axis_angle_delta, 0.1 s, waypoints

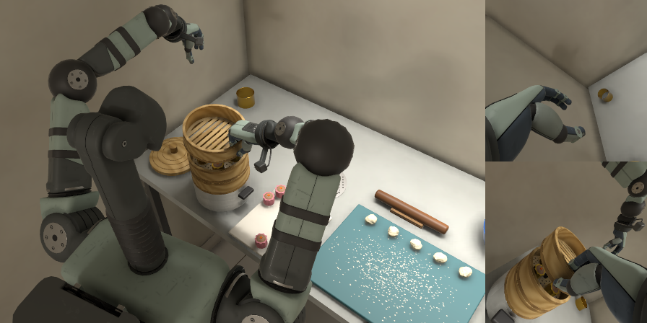R 463 61 214, 7 37 -93, 18 91 37, 2, tips 12 29 105, 17 43 106, 3 43 104, -11 44 102. L 663 281 322, 13 2 -99, -98 -18 -13, 44, tips 13 -11 105, 20 -67 105, 5 -68 105, -8 -34 55. Base. Camera -239 -384 1022, 60 36 -72, 45 -89 -7

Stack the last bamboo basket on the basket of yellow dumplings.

right position: 0.5 0.2 -0.6; rotation: -0.98 0.21 0.00 8.7; gripper: 0.0; thumb: 0.1 1.6 -0.5; index: 0.0 -0.7 -0.3; middle: 0.0 -0.1 -0.1; ring: 0.1 -0.3 -0.1
left position: 0.0 0.0 0.0; thumb: -0.1 0.0 0.0; index: 0.0 0.0 0.0; middle: 0.0 0.1 0.0; ring: 0.0 -0.1 -0.1
base: 0.0 -0.1 0.0
